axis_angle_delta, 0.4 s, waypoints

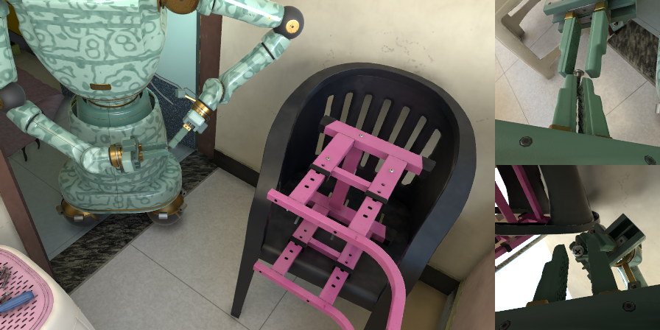R 290 182 567, -9 99 12, -99 -10 4, 21. L 281 212 580, 41 -64 -64, -85 -1 -53, 4. Camera 1250 246 1389, -72 15 -67, 12 99 10

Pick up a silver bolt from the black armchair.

right position: 0.0 0.1 0.0; rotation: 0.45 -0.72 -0.53 0.1; gripper: 1.7
left position: 0.0 0.0 0.0; gripper: 0.6
